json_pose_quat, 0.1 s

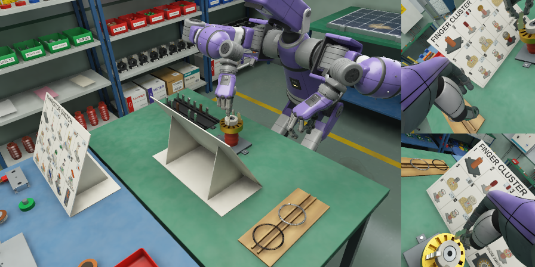R 489 21 183, 0 0 -100, 87 50 1, 2, tips 15 34 124, 16 58 126, 7 45 63, -10 43 55. L 440 305 204, 1 0 -100, -90 43 0, 33, tips 15 -22 124, 24 -71 125, 6 -71 125, -10 -40 66. Base. Camera 1175 740 794, -49 -65 -58, -76 64 -7
{"right": {"position": [0.489, 0.021, 0.183], "rotation": [0.001, 0.500, 0.866, 0.003], "gripper": 0.002, "thumb": [0.015, 0.034, 0.124], "index": [0.016, 0.058, 0.126], "middle": [0.007, 0.045, 0.063], "ring": [-0.010, 0.043, 0.055]}, "left": {"position": [0.440, 0.305, 0.204], "rotation": [0.002, -0.536, 0.844, -0.002], "gripper": 0.033, "thumb": [0.015, -0.022, 0.124], "index": [0.024, -0.071, 0.125], "middle": [0.006, -0.071, 0.125], "ring": [-0.010, -0.040, 0.066]}, "base": [0.000, 0.000, 0.000]}

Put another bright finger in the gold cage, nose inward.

{"right": {"position": [0.489, 0.021, 0.174], "rotation": [-0.001, 0.502, 0.865, 0.004], "gripper": 0.000, "thumb": [0.016, 0.046, 0.121], "index": [0.018, 0.046, 0.121], "ring": [-0.010, 0.042, 0.056]}, "left": {"gripper": 0.034}}
